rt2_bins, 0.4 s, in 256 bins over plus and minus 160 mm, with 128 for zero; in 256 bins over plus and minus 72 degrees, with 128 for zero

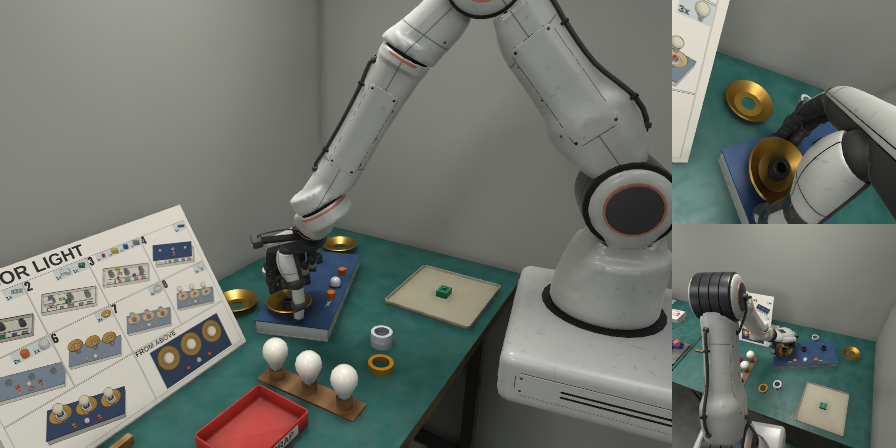R 630 -18 55, 2 -2 -100, 76 -65 3, 97, tips 22 7 177, 34 125 178, 9 126 178, -14 57 94, -30 55 84. Base. Camera 151 775 594, 39 -84 -37, -91 -41 -1

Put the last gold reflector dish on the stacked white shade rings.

0 128 128 128 128 128 128 92 128 131 128 128 125 128 128 125 128 128 128 128 129 128 128 128 128 128
